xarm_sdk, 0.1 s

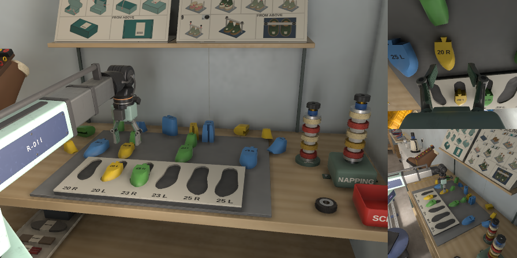R 605 317 65, -1 0 -100, 52 -85 0, 67. Base. Camera 38 -641 532, 63 68 -37, 73 -68 -2
arm.set_servo_cartesian([604.6, 317.3, 64.6, -179.8, 0.4, 31.5])
arm.set_gripper_position(594)
base.move(0.0, 0.0, 0.0)

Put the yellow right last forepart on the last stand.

arm.set_servo_cartesian([616.8, 347.7, 56.6, -180.0, -0.1, 30.5])
